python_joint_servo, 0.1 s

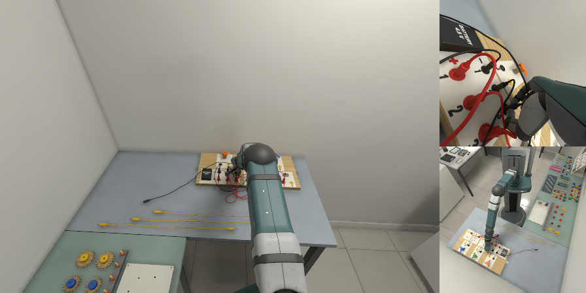R joints 21 69 71 -2 -17, 730 -247 28, 3 -19 -98, 99 -13 6, 0, tips 17 35 108, 18 55 109, 7 45 63. Torso joints 710. Base. Camera 20 141 872, 72 -29 -63, -37 -93 0
arm.servo_j([0.361, 1.212, 1.235, -0.030, -0.288])
arm.gripper.move(0.000)
arm.move_thumb(0.017, 0.035, 0.108)
arm.move_index(0.018, 0.055, 0.109)
arm.move_middle(0.007, 0.045, 0.063)
torso.move(0.710)
base.move(0.000, 0.000, 0.000)

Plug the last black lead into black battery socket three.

arm.servo_j([0.361, 1.223, 1.227, -0.034, -0.287])
arm.move_thumb(0.019, 0.046, 0.103)
arm.move_index(0.020, 0.048, 0.103)
arm.move_middle(0.007, 0.044, 0.068)
